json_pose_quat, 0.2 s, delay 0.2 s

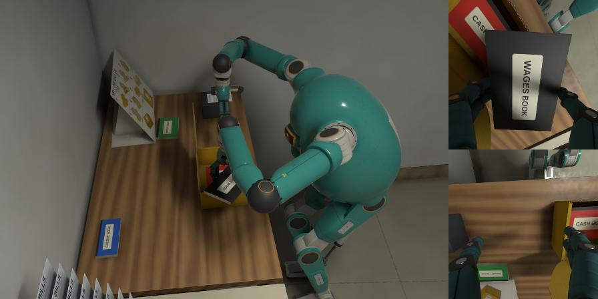R 397 -223 162, 1 1 -100, 0 100 1, 126, tips 0 -75 145, 12 74 146, -12 74 147. L 410 151 134, 0 1 -100, -78 62 1, 104, tips 0 64 146, 12 -58 146, -12 -58 147. Base. Camera 515 1362 1238, -6 -78 -62, -100 9 -3
{"right": {"position": [0.397, -0.223, 0.162], "rotation": [0.003, 0.002, 1.000, 0.005], "gripper": 0.126, "thumb": [0.000, -0.075, 0.145], "index": [0.012, 0.074, 0.146], "middle": [-0.012, 0.074, 0.147]}, "left": {"position": [0.410, 0.151, 0.134], "rotation": [0.001, -0.434, 0.901, 0.004], "gripper": 0.104, "thumb": [0.000, 0.064, 0.146], "index": [0.012, -0.058, 0.146], "middle": [-0.012, -0.058, 0.147]}, "base": [0.000, 0.000, 0.000]}

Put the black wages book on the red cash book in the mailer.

{"right": {"position": [0.400, -0.227, 0.160], "rotation": [0.003, 0.071, 0.997, 0.004], "gripper": 0.120, "thumb": [0.000, -0.069, 0.145], "index": [0.012, 0.069, 0.146], "middle": [-0.012, 0.068, 0.147]}, "left": {"position": [0.424, 0.049, 0.134], "rotation": [0.001, -0.648, 0.762, -0.001], "gripper": 0.089, "thumb": [0.000, 0.038, 0.148], "index": [0.012, -0.038, 0.147], "middle": [-0.012, -0.037, 0.148]}}
